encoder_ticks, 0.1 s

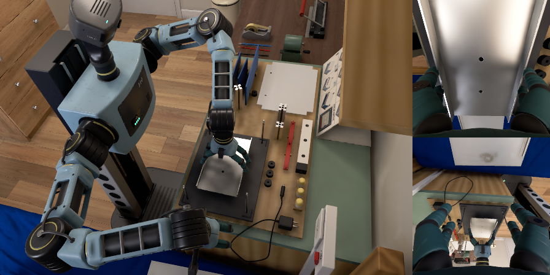R joints 120 75 -105 95 -63 98 19, 441 -348 1005, -3 32 -95, -100 -9 0, 100, tips 19 -58 131, 19 58 131, -19 58 131, -19 -58 131. L joints 115 3 -116 92 -63 67 77, 413 -47 875, 0 0 -100, 100 0 0, 112, tips 19 75 125, 19 -76 125, -19 -76 125, -19 75 125. Torso joints 611. Base. Camera 588 -615 1793, -23 56 -79, 96 27 -9
3413,2899,855,3132,1330,3161,2263,100,19,-58,131,19,58,131,-19,58,131,-19,-58,131,3360,2084,725,3097,1326,2808,2927,112,19,75,125,19,-76,125,-19,-76,125,-19,75,125,611,0,0,2048

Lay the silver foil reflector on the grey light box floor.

3413,2899,855,3132,1331,3161,2263,100,19,-58,131,19,58,131,-19,58,131,-19,-58,131,3358,2084,723,3097,1324,2805,2928,112,19,61,131,19,-55,132,-19,-54,133,-19,57,132,611,0,0,2048
